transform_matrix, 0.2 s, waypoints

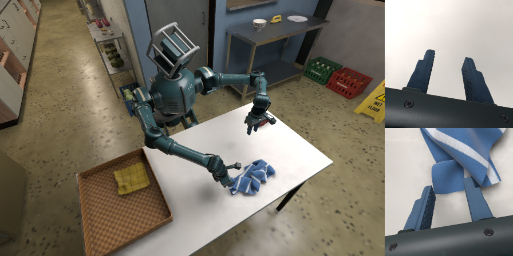R 619 -10 838, 8 39 -92, 98 -19 0, 39. L 488 244 942, 0 -1 -100, 1 -100 1, 38. Base. Camera 932 -361 1700, -61 32 -72, 50 87 -4
right matrix: 0.179 0.981 0.076 0.619 0.899 -0.194 0.393 -0.010 0.401 -0.002 -0.916 0.838; gripper: 0.039
left matrix: 1.000 0.009 -0.001 0.488 0.009 -1.000 -0.006 0.244 -0.001 0.006 -1.000 0.942; gripper: 0.038
base: 0.000 0.000 0.000

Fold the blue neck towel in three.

right matrix: 0.173 0.982 0.078 0.622 0.899 -0.190 0.395 0.000 0.402 0.002 -0.915 0.817
left matrix: 1.000 0.008 -0.001 0.488 0.008 -1.000 -0.006 0.243 -0.001 0.006 -1.000 0.943
